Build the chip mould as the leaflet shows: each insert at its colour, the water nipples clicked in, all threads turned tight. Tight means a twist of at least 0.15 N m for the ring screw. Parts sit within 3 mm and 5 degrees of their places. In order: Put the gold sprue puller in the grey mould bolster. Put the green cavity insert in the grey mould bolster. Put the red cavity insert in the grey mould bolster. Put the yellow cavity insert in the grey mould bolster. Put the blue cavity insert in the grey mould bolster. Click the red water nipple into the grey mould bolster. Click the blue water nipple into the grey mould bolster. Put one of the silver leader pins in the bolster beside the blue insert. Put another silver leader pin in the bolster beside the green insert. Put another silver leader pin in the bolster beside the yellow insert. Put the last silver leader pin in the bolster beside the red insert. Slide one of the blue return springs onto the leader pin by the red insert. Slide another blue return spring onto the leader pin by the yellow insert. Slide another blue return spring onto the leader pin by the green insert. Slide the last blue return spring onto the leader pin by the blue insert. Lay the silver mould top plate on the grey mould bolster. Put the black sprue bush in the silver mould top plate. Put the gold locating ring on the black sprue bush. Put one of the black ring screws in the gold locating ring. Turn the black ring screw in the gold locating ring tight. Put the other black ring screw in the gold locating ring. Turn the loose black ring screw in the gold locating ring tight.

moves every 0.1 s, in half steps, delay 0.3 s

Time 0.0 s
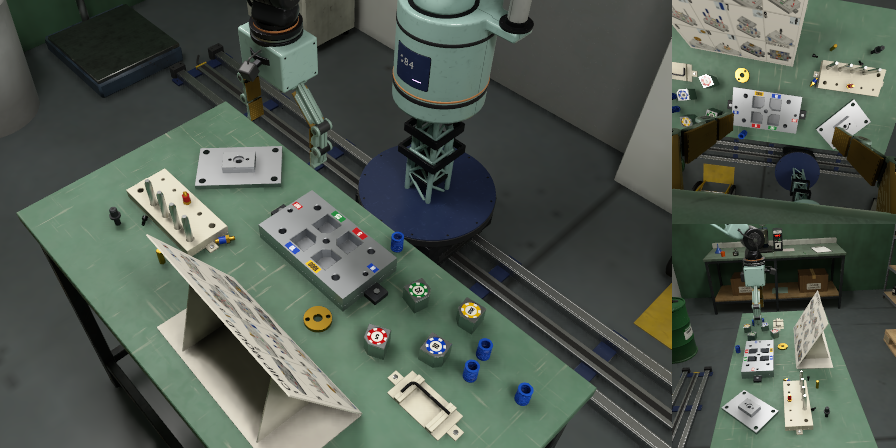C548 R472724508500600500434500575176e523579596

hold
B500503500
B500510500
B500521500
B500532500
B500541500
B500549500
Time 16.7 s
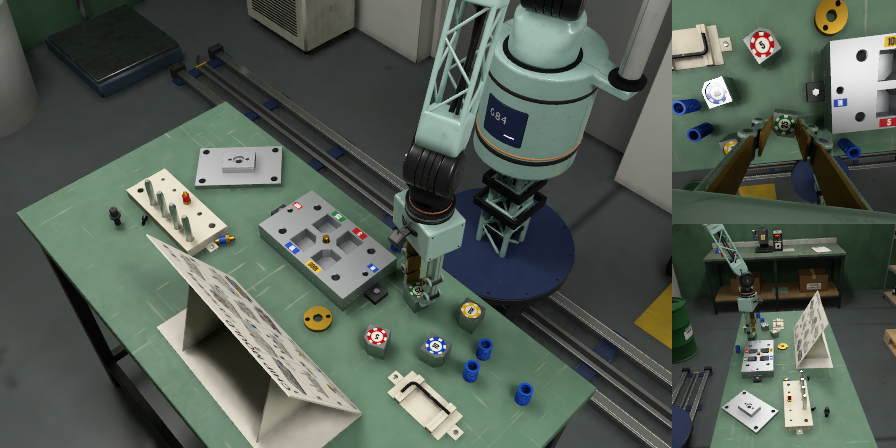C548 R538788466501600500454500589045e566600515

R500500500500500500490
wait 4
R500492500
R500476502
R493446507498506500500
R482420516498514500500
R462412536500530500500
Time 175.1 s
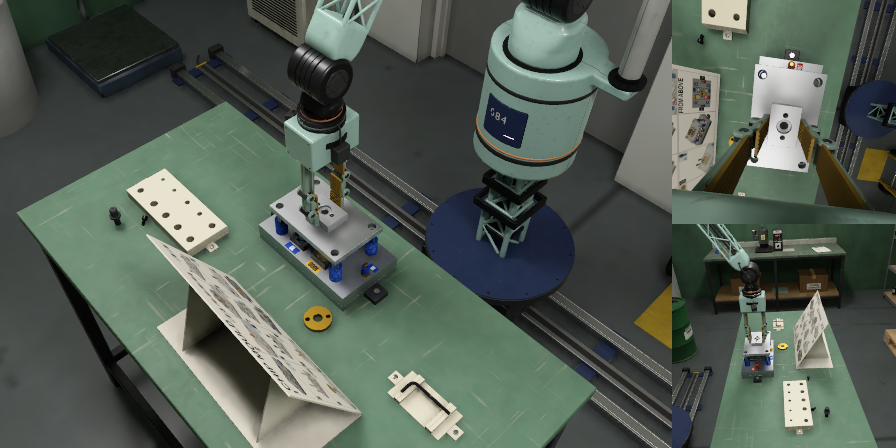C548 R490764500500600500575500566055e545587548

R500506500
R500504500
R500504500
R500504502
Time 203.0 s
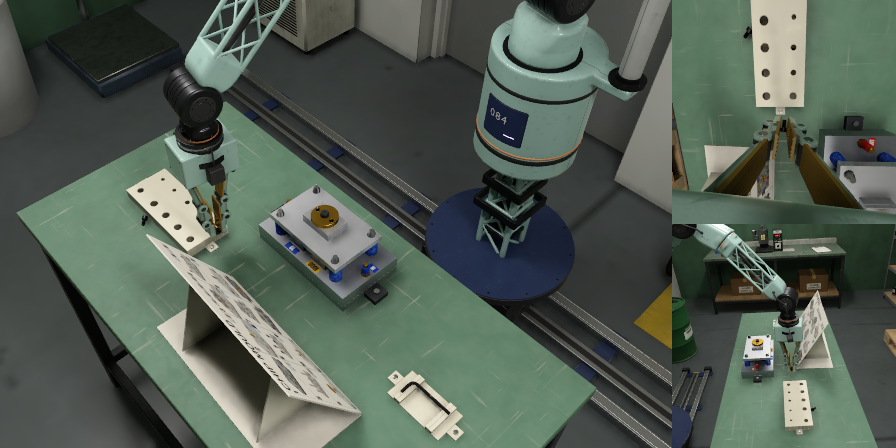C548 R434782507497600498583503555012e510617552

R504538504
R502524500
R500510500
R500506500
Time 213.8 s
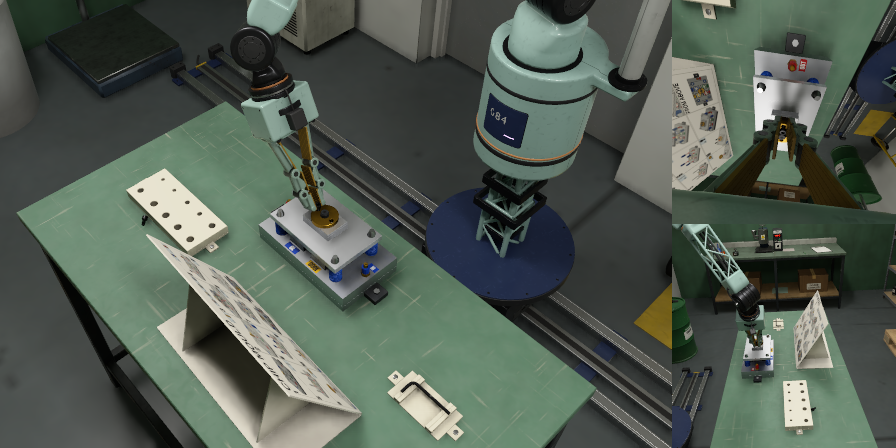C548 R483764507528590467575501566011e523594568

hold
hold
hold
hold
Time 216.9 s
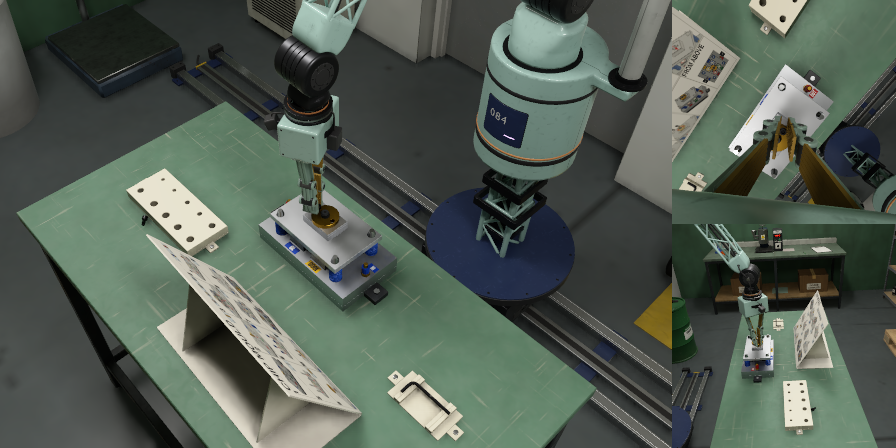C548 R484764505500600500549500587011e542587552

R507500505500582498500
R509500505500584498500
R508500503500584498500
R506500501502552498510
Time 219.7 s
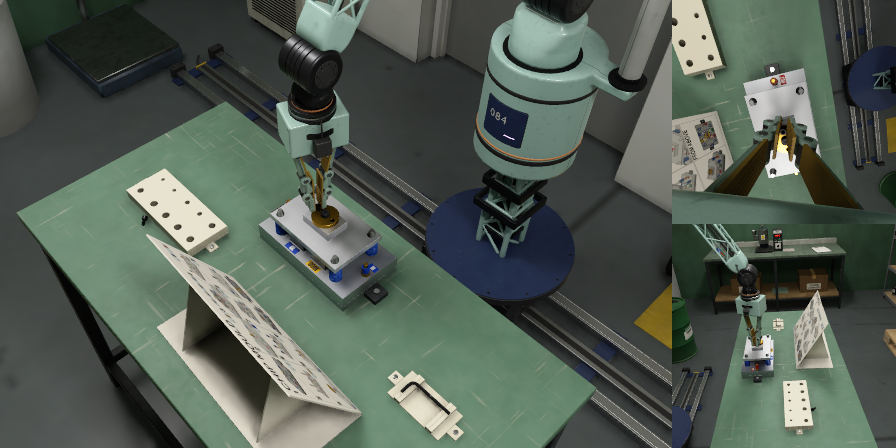C548 R486764507499600500598501519011e543586553

R492500499500420500500
R490500497500416500500
R491498495500416500500
R491500495500416498500
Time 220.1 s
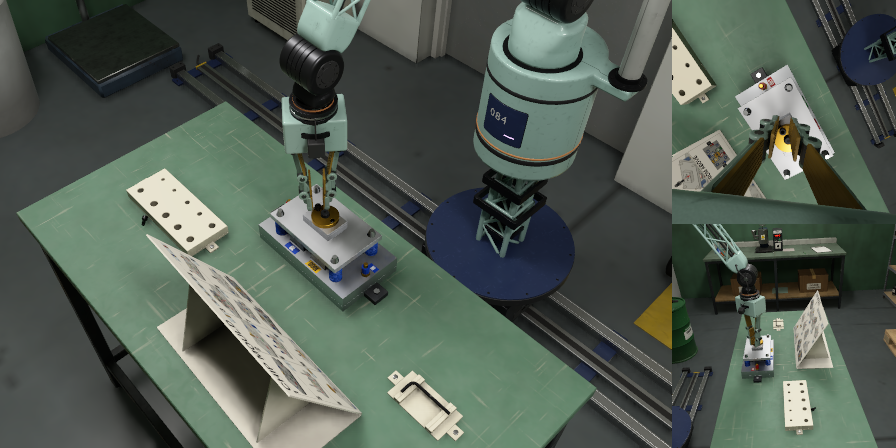C548 R486764507500600501598500521017e543586553

R493500495500416500500
R495500492500418500500
R497500492500418500500
R497500492500416500500
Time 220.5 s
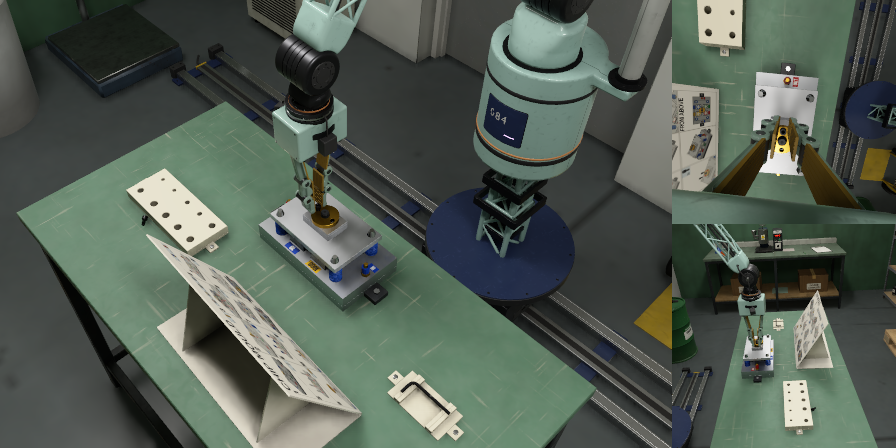C548 R484763506500600500567499574017e542587552

R499500492500420500483
R500500496500472500500
R500502502500538500500
R501500508500576500500
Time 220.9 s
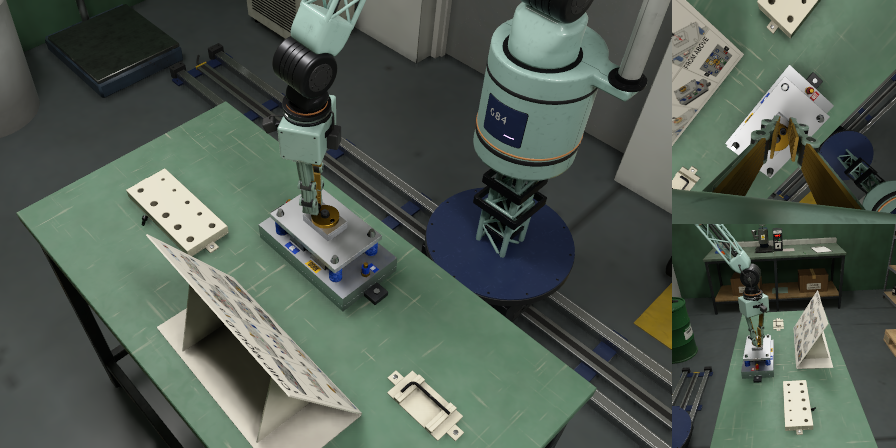C548 R483763504500600501512499599017e542588551

R503498510498584500500
R505500510500584500500
R507502507500584500500
R507500505500582500500
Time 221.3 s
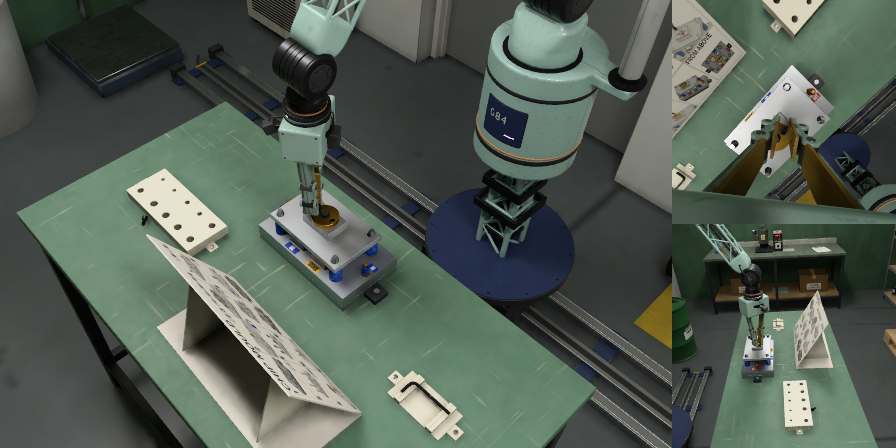C548 R483763505500600500538500593017e542587552

R509500505500582500500
R508500503502582500500
R508500503502582498500
R508500501500582498510
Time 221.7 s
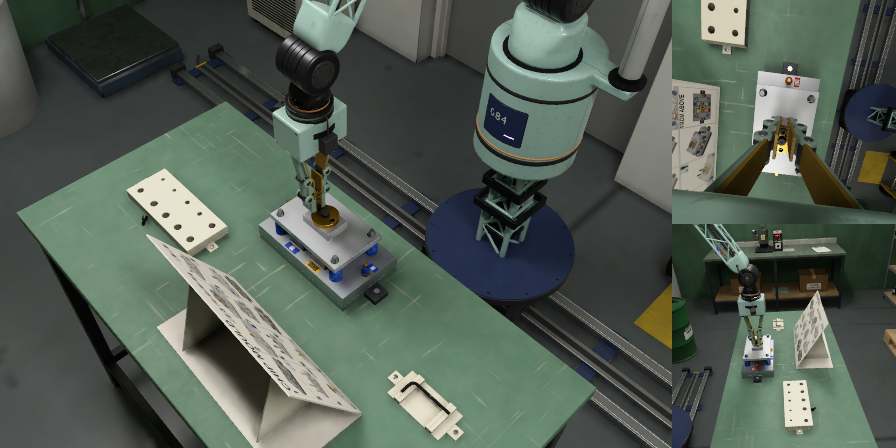C548 R485764507500600500584501554011e543586553

R504500500498540498506
R498500500500476498500
R492500501500430498500
R492500499500416498500
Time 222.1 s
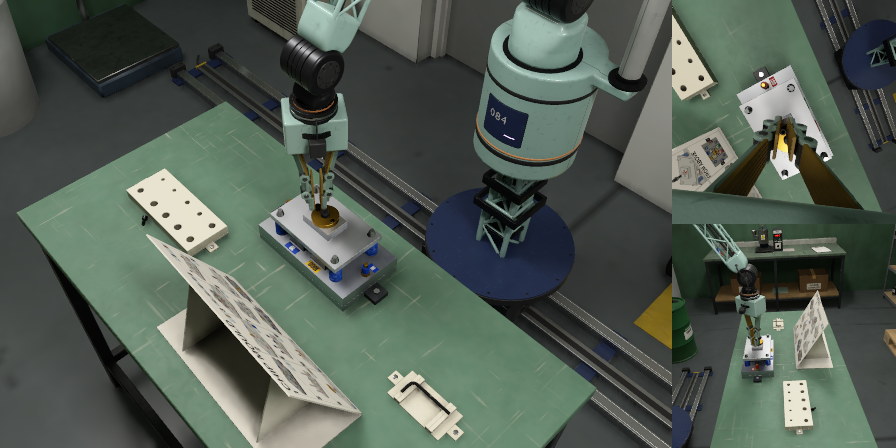C548 R486764507499600500600501498013e543586553

R491500495500416500500
R491500493500416500500
R493500495500416500500
R495500494500416500500
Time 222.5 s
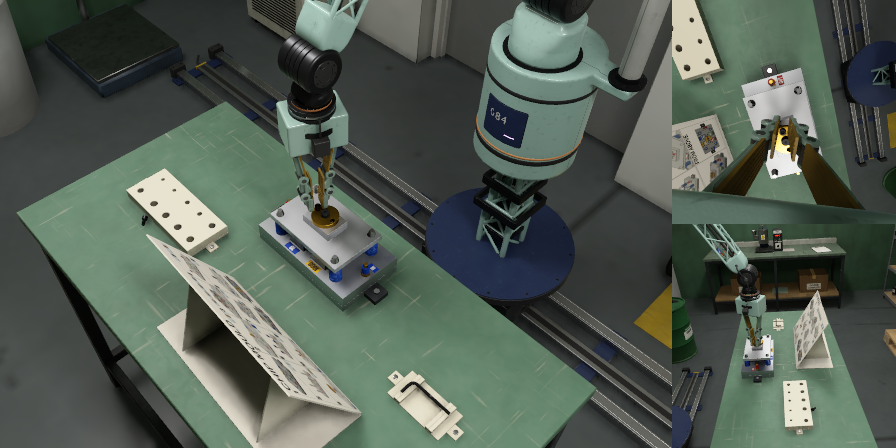C548 R485764507500600500589500545017e542587553

R497500492500416500500
R497500492500418500500
R497500492500418500500
R499500494500448500483
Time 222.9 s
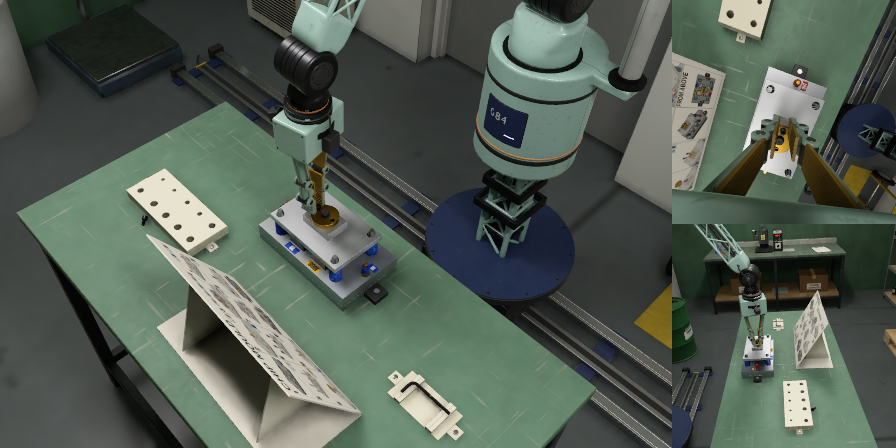C548 R484764505500600500547500588017e542588552

R500500500500512500500
R501500506500564500500
R501500508500584500500
R503500508500586500500
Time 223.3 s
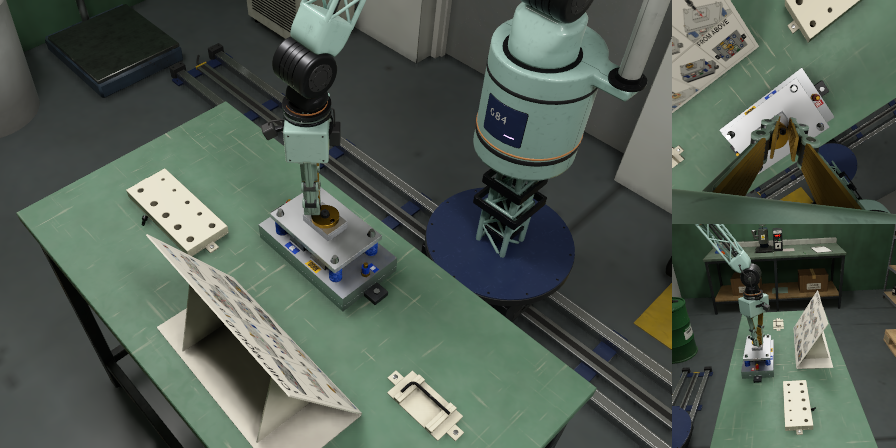C548 R483764504500600500504500600014e542588551

R505500508500584500500
R505500508500584500500
R507500505502584500500
R507500505502584500500
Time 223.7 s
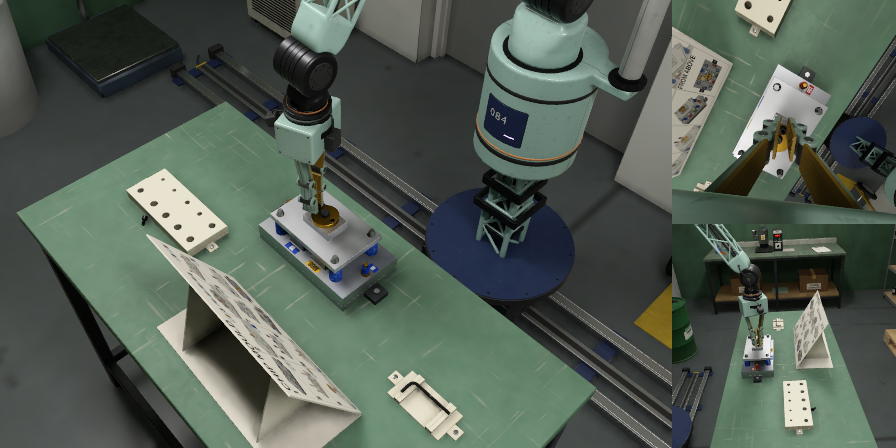C548 R484764506500600500559500580011e542587552

R508500503500582500500
R508500503500582498500
R508500501500572498500
R504500502500542498500
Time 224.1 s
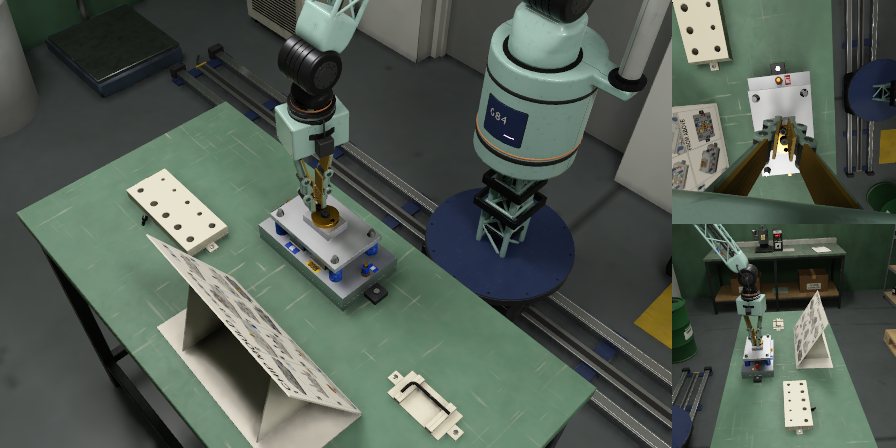C548 R485764507499600501595501531011e543586553

hold
hold
R498498502502466500510
R494498501502432500506
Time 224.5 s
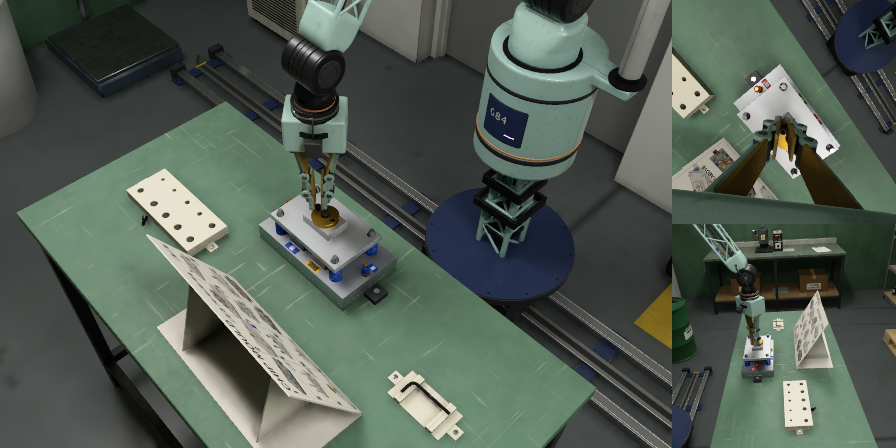C548 R487764507500600500600500490011e543586553

R492498501500418500500
R492498499500416500500
R492500497500416500500
R491500493500416500500
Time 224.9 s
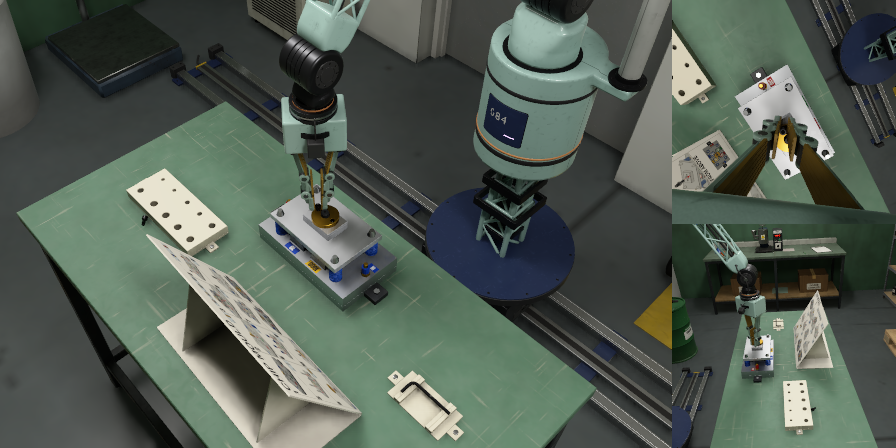C548 R486764507500600501598500521022e543586553

R493500493500418500500
R495500492500418500500
R497500492500416500500
R497500492500416500500
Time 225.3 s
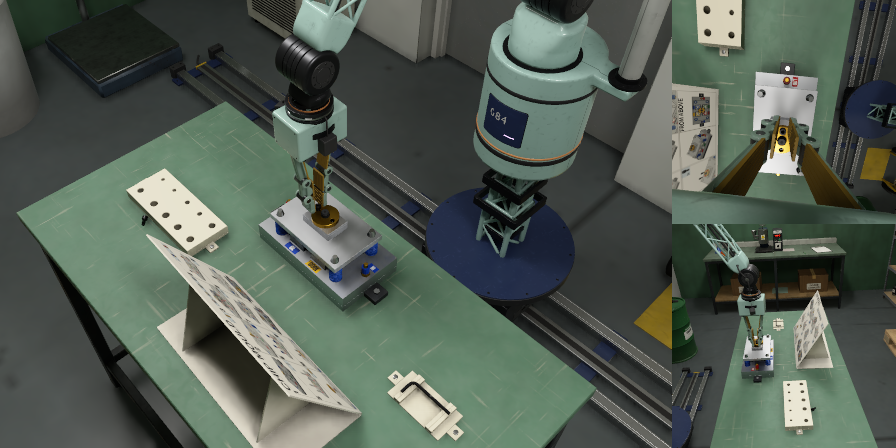C548 R484763506500600500568500574018e542587552

R497500492500422500482
R500500496500472500500
R500500504500538500500
R501500508500576500500
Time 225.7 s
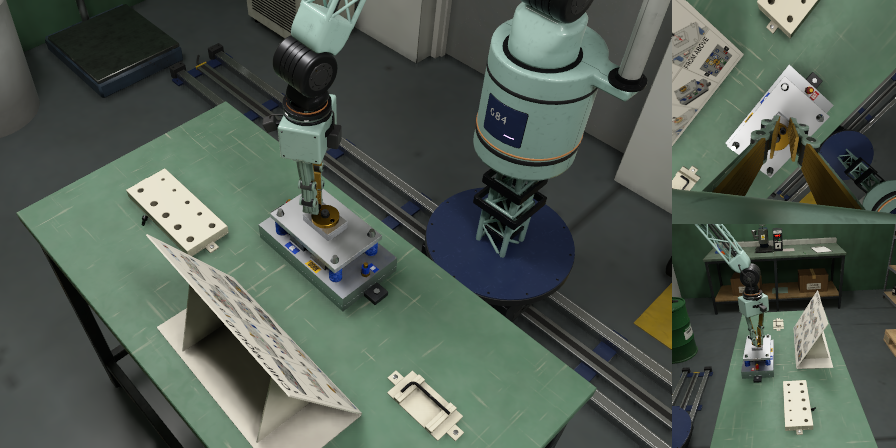C548 R483763504500600500513500599018e542588551

R503500508500584500500
R505500508500584500500
R505500508500584500500
R507500507500584500500
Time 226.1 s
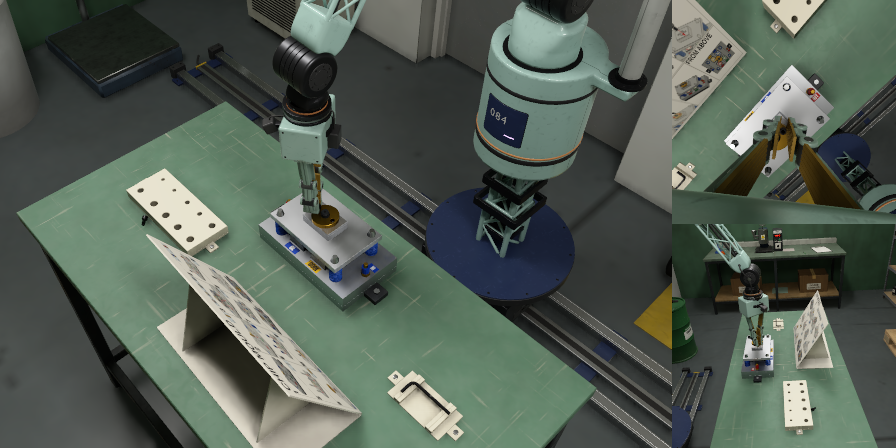C548 R484763505500600500538500593011e542587552

R507500505502584500500
R508500503502582500500
R508500503500582498500
R508500503500582498510
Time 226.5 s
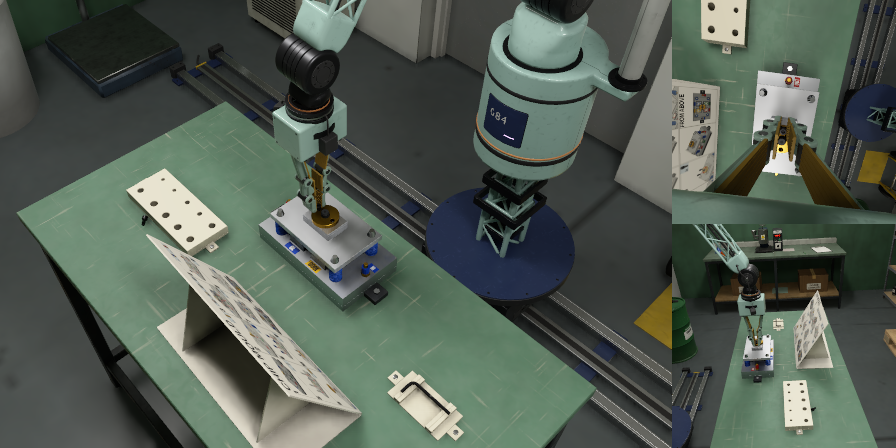C548 R485763507499600500585501553011e543586553

R504500502500540498506
R498500500502474498500
R492500501500430498500
R492500497500416500500
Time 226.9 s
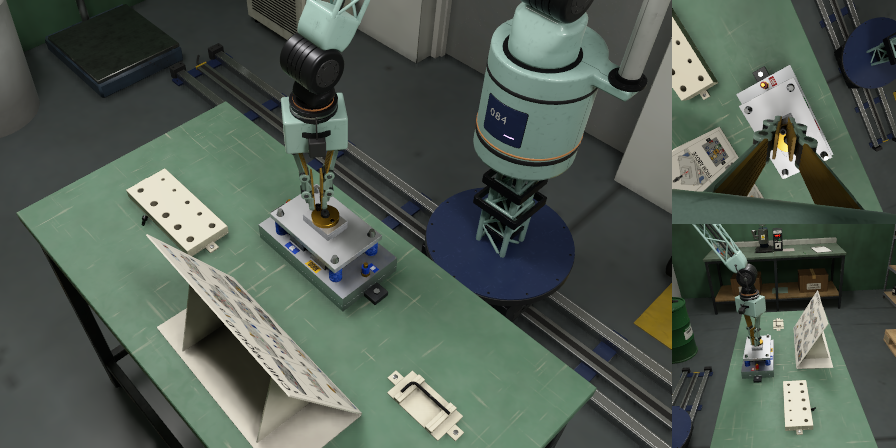C548 R486763507500600500600500498012e543586553

R492500497500416500500
R493500495500416500500
R491500493500416500500
R495498492500418500500
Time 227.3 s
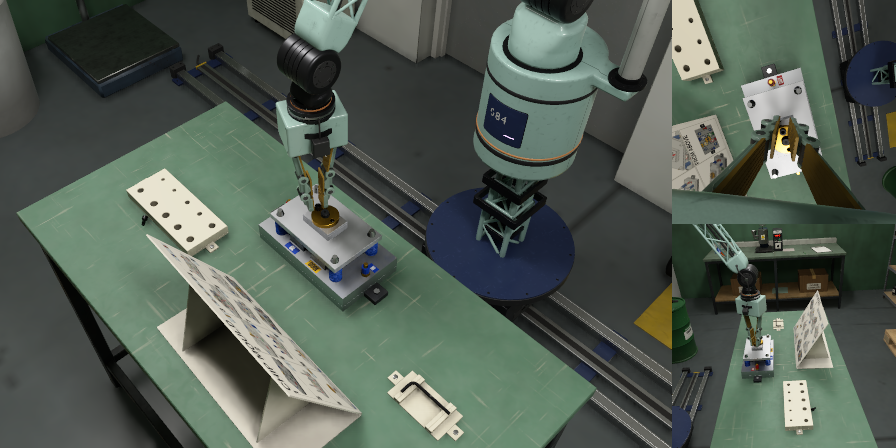C548 R485763507500600500590500545018e542587553

R495500492500418500500
R497502492500416498500
R499500492500416498500
R499500494500448500482
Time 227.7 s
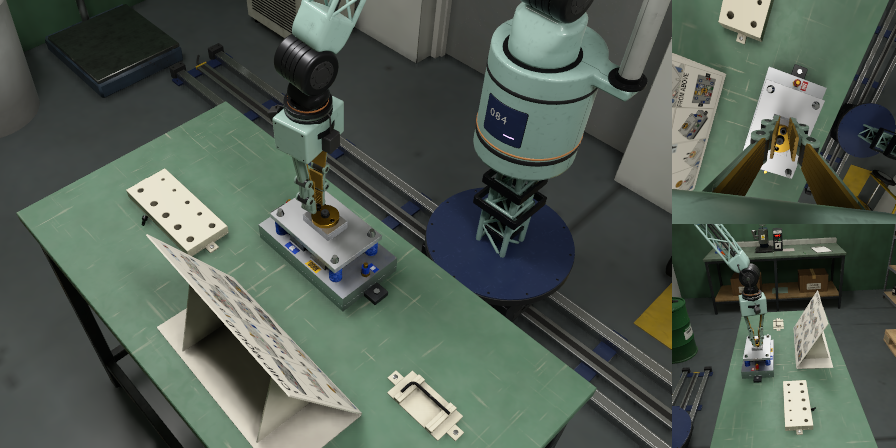C548 R484763505500600501548500588018e542587552

R500500500500512502500
R501500506500564502500
R503500508500584500500
R503500508500584500500
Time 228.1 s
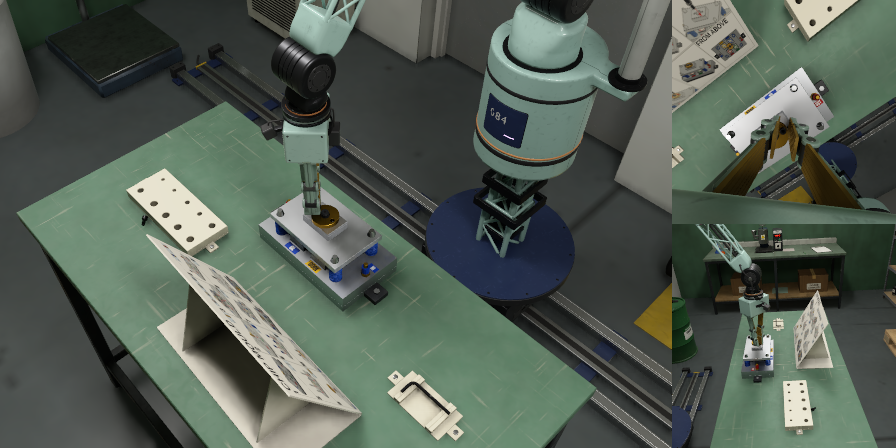C548 R483763504500600501505499600018e542588551

R505500508500584500500
R505500508500584500500
R507500505500584500500
R507500505502582500500
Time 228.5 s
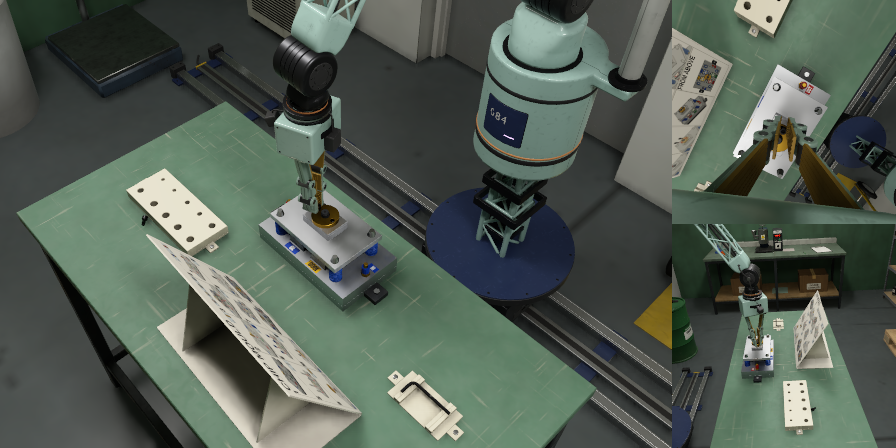C548 R484763506500600500559500580011e542587552

R508500503502582500500
R508500503500584498500
R508500501500564498510
R500500500500502498506
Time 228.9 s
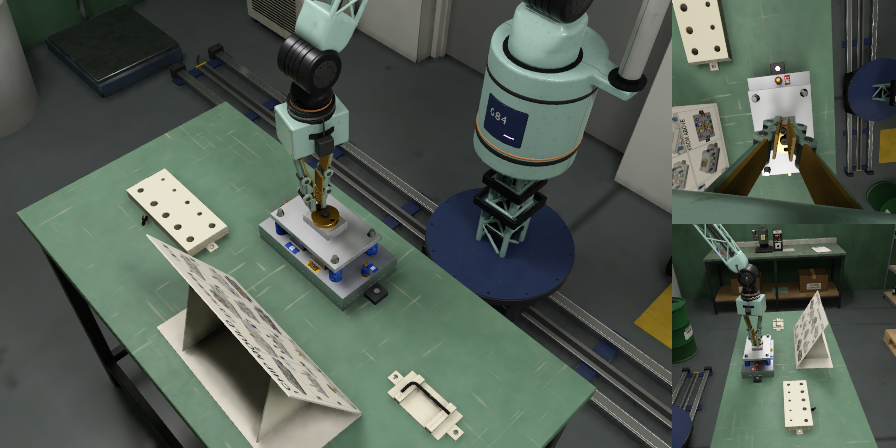C548 R485763507500600501595500531011e543586553

R494500501500444500500
R492500499500418500500
R492500497500414498500
R491500495500416498500
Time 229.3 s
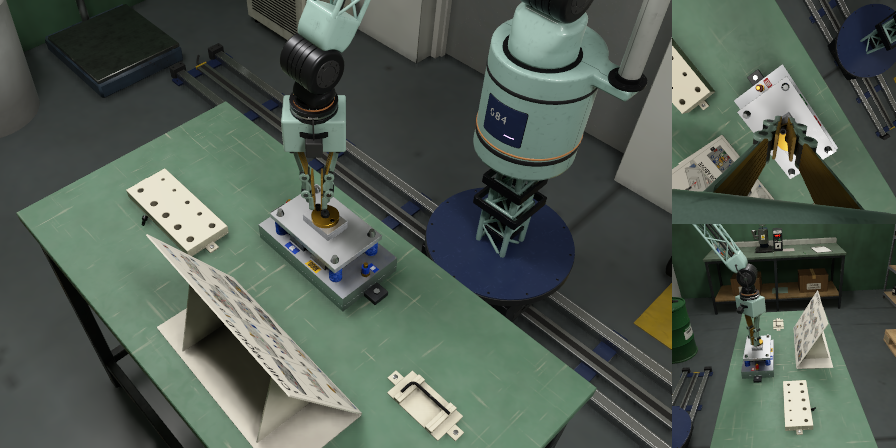C548 R486763507500600500600500508020e543586553

R491500495500416500500
R495500494500416500500
R495500492500418500500
R497500492500418500500
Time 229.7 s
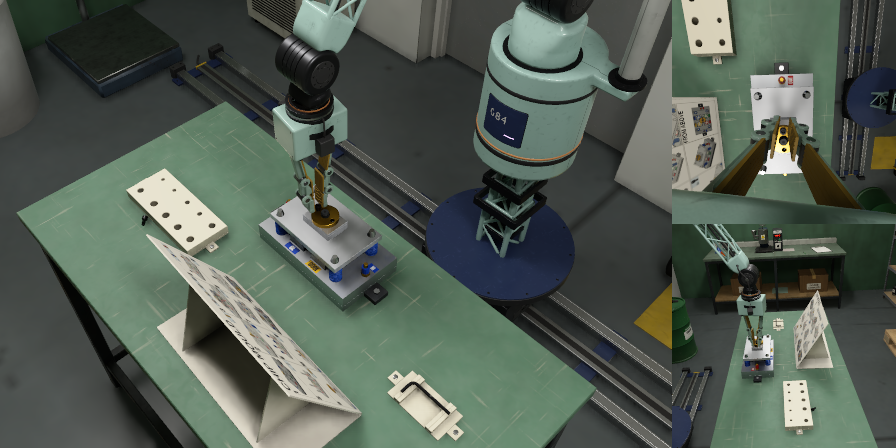C548 R484763506501600500576499565017e542587553

R499500492500416500500
R499500492500428500483
R498500498500486500500
R500500504500548500500
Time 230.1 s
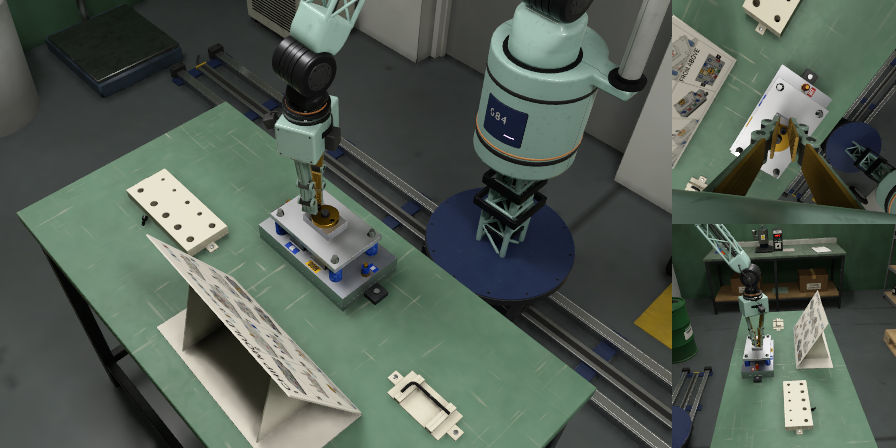C548 R484763505500600501525499597017e542588552

R501500508500578500500
R503500508500584500500
R505500508500586502500
R505500508500584502500
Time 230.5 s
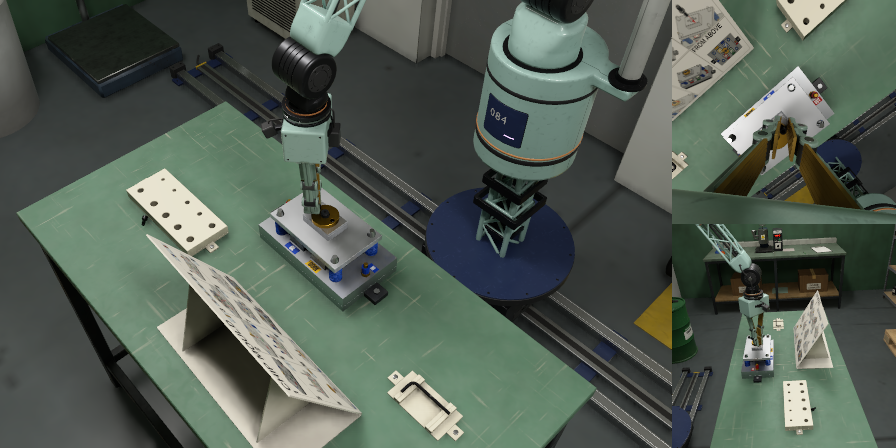C548 R483763505500600501526499597012e542588552

R507500505500584500500
R507500505500582498500
R508500503502582498500
R508500501502582498500
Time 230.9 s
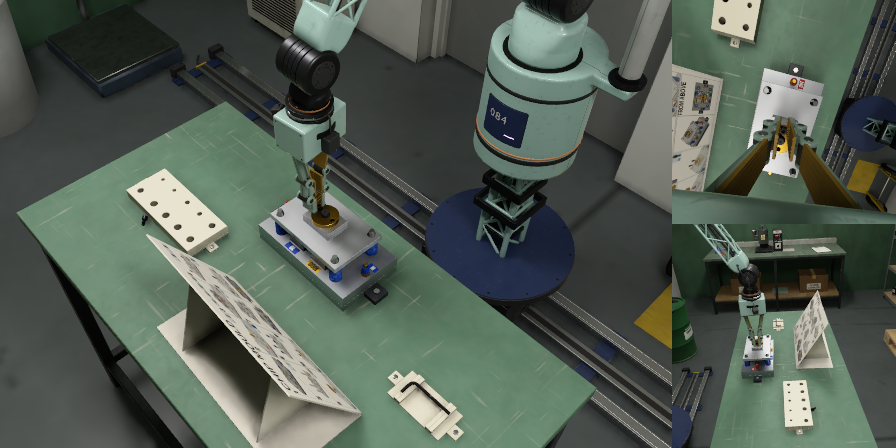C548 R484763506499600500578501563012e543586553

R508500501500578498510
R504500500498528498506
R496500500500464498500
R492500499500424498500
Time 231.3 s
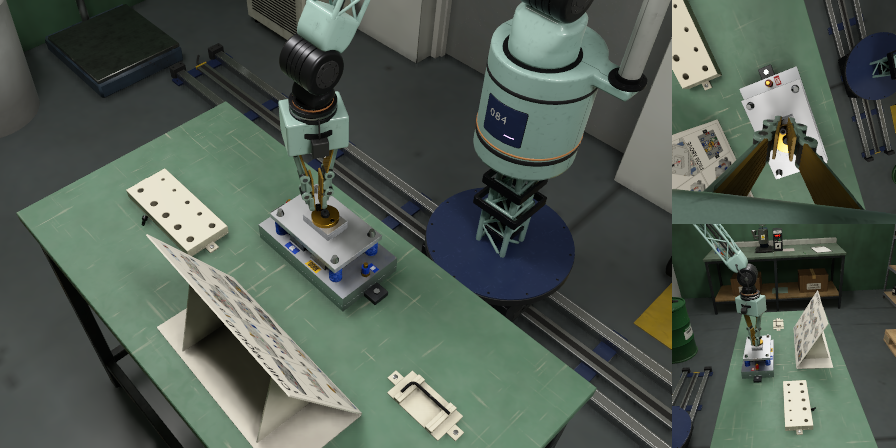C548 R486763507500600501600500508012e543586553

R492500497500416498500
R492500497500416500500
R491500495500416500500
R493500495500416500500
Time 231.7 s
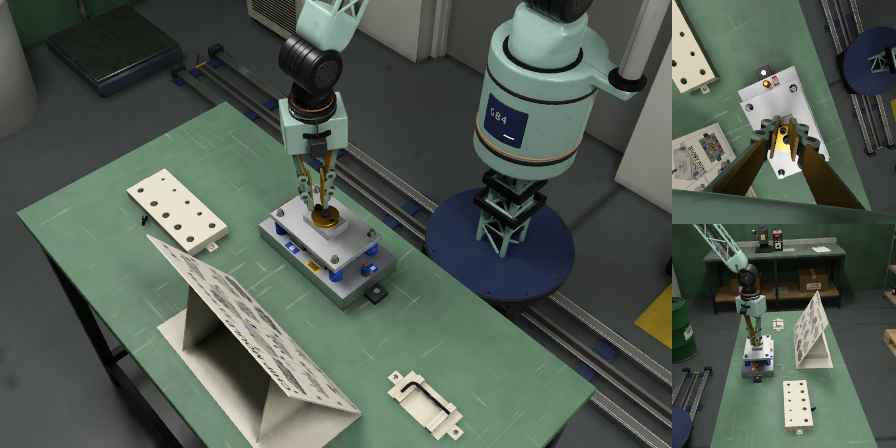C548 R485763507500600500594500533018e542587553

R495500494500418500500
R497500492500418500500
R497500492500416500500
R497500490500418500482
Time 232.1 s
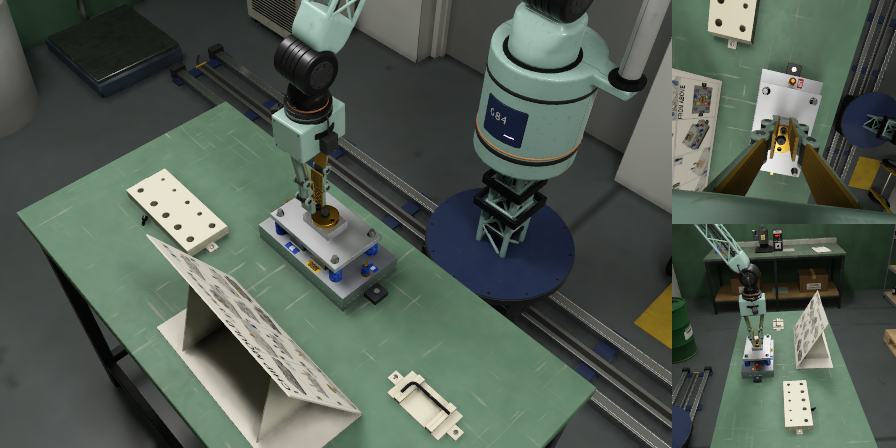C548 R484763506500600501558499582018e542587552

R500500496500460500500
R500500502500526500500
R501500508500570500500
R503500508500584500500
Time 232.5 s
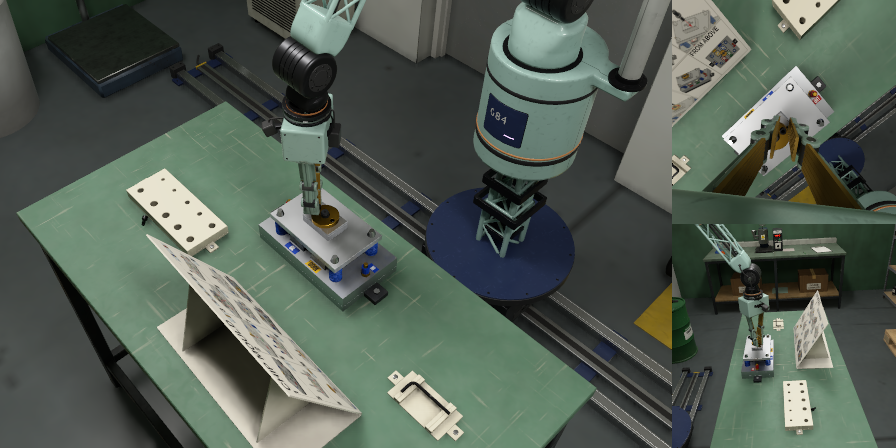C548 R483763504500600501503499600016e542588551

R505500508500586500500
R505500508500584500500
R507500505500582500500
R507500505502582500500
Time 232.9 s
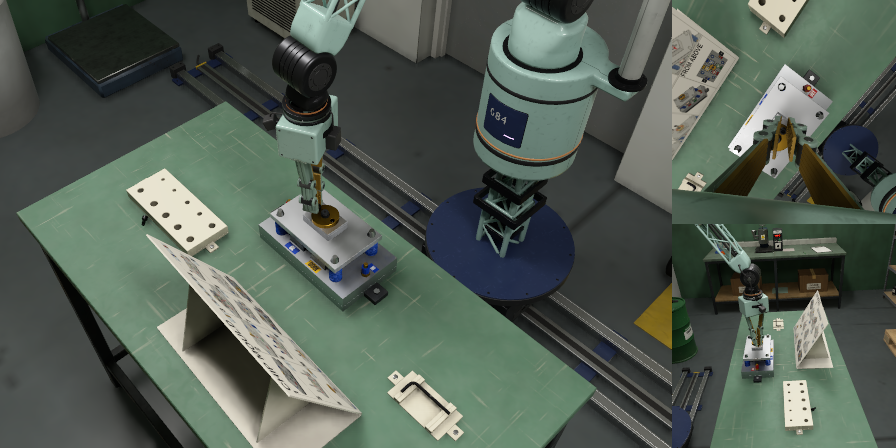C548 R484763505500600500549500587011e542587552

R508500503502582500500
R508500503500584500500
R510500501500584498500
R506500499500552498510
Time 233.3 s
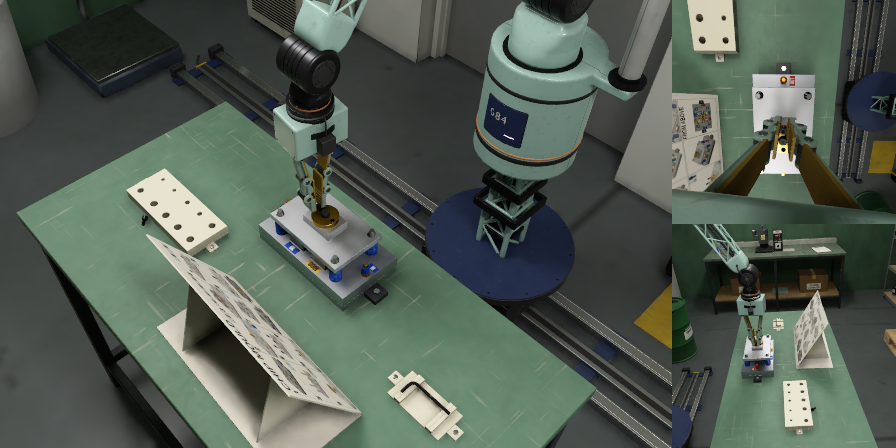C548 R485763507500600501590500543011e543586552

R500500500500488498506
R494500499500436498500
R490500499500416498500
R490500497500416500500
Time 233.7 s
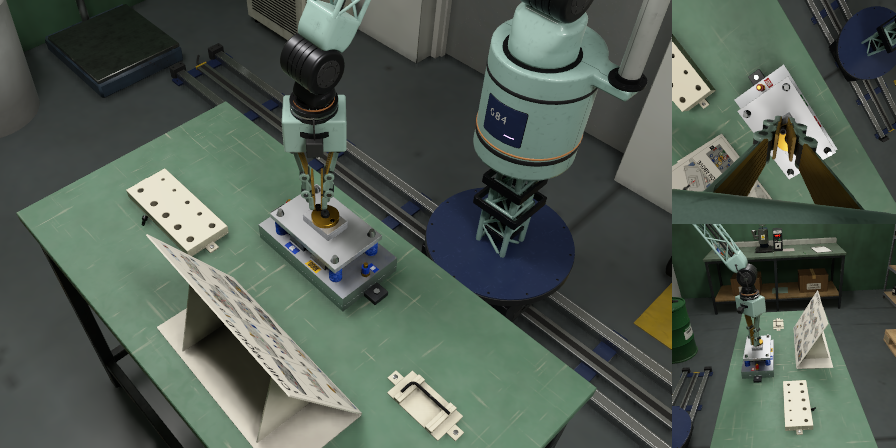C548 R486763507500600501600500499014e543586553

R492500497500416500500
R493500495500416500500
R495500492500416500500
R497500492500418500500
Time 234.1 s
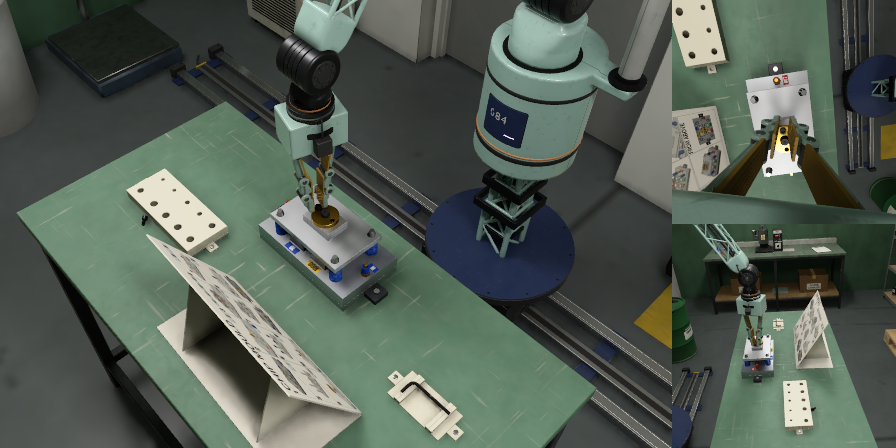C548 R485763507500600500584500555017e542587553

R497500492500418500500
R497502492500418498500
R497500492500426500500
R497500494500458500500
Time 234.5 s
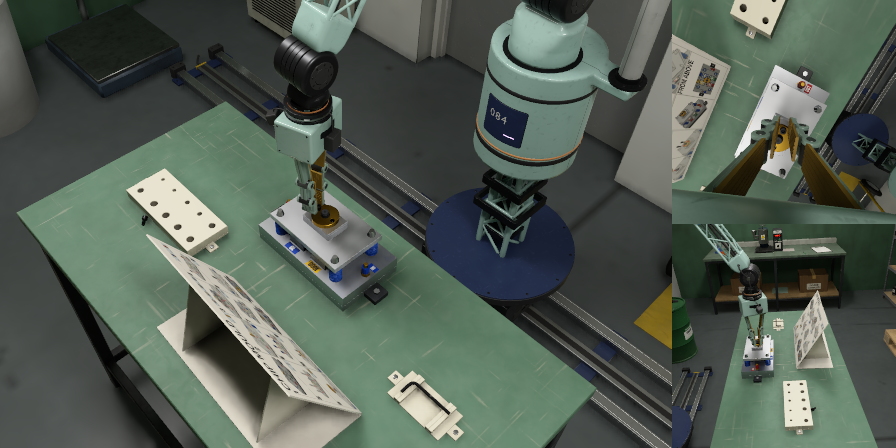C548 R484763505500600501537500593017e542588552

R500500498500486500500
R500500500
hold
R500500500500512500482
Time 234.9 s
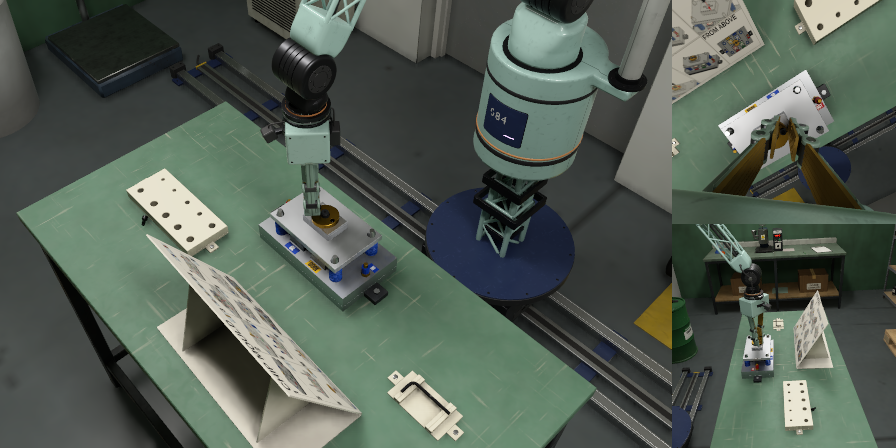C548 R483763504500600501495499600017e542588551

R500500504498542500500
R503502506498570500500
R503500508498584500500
R505500508500586500500
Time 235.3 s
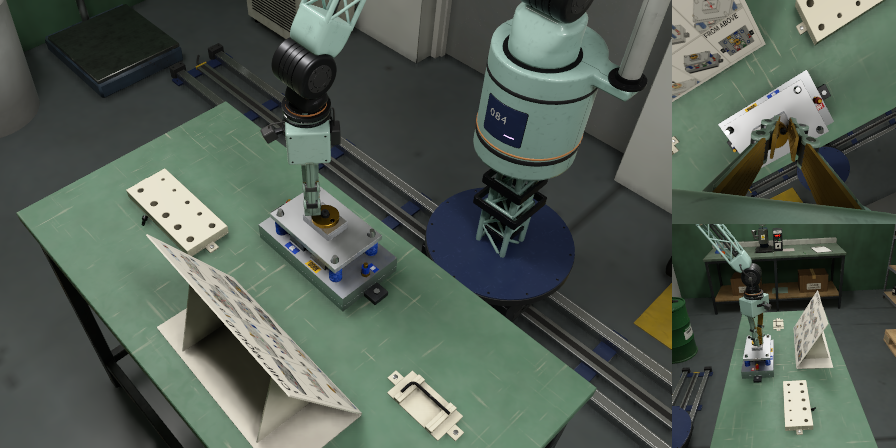C548 R483763504500600501501499600013e542588551

R505500506502584500500
R507500505502584500500
R508500503500584498500
R508500503498584498500
